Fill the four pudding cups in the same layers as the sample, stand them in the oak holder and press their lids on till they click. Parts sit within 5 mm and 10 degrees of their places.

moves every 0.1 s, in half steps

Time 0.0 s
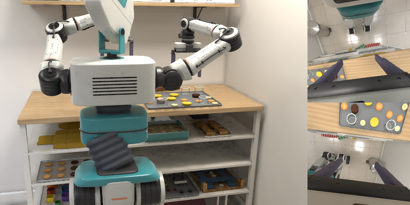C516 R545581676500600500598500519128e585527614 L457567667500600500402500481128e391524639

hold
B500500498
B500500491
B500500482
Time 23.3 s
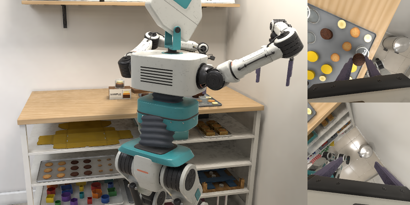C516 R644581640500600500584500445128e629527568 L574617738500600500568500427048e499540735

hold
hold
hold
L513500500
L528502497
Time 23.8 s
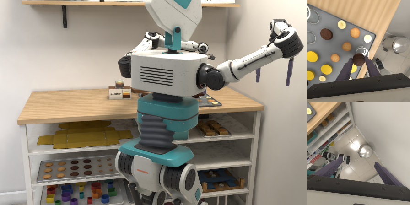C516 R644581640500600500584500445128e629527568 L575617738500600500568500427048e500540735

L528510497
L521516498
L511520501
L503520499
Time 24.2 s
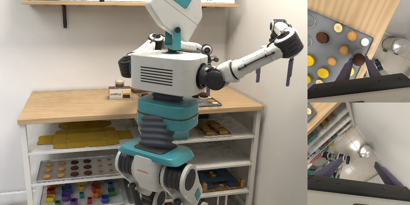C516 R644581640500600500584500445128e629527568 L579621738500600500568500427048e505543733

L500512500
L500506500500500500513
hold
hold
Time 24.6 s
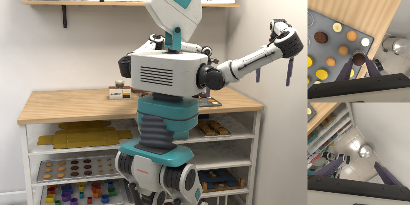C516 R644581640500600500584500445128e629527568 L579622738500600500568500427048e505544734

L500500500
hold
hold
hold
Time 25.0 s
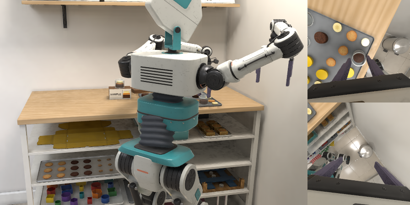C516 R644581640500600500584500445128e629527568 L579622738500600500568500427061e505544734

hold
hold
L489492506501500498500
L474484514502500496500
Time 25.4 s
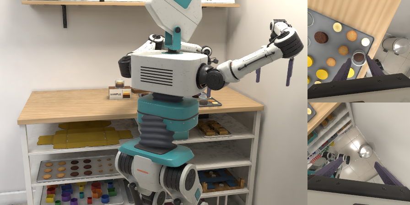C516 R645581640500600500584500445128e629527568 L578622738500600500568500427061e504543734

L451486526504500495500e442476515
L428494537507500494500
L414498544507500494500
L408500548505500494500
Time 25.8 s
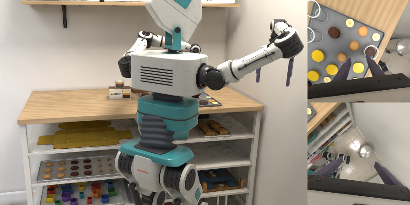C516 R644581640500600500584500445128e629527568 L564620746505600505568500427061e487539739

L408500548505500494500
L408500548508500493500
L408502548508500493500
L408504548507500494500e399510491
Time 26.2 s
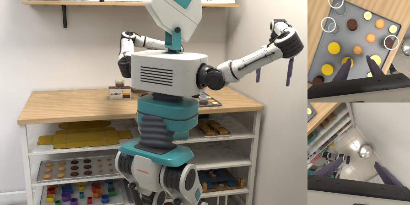C516 R644581640500600500584500445128e629527568 L543620757512599510568499427061e462541740

L407504545507500494500e402514484
L408504544507500494500e400524478
L407504545507500494500e402534473
L407504545507500494500e408534467
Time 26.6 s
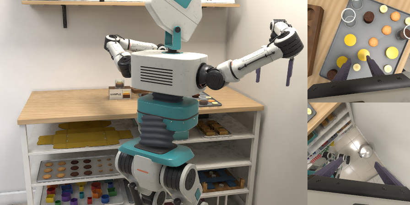C516 R644581640500600500584500445128e629527568 L523621767517597515568500426061e440546736

L408508544505500494500e414536461
L408510544508500493500
L408512544508498493500
L413514542507498494500
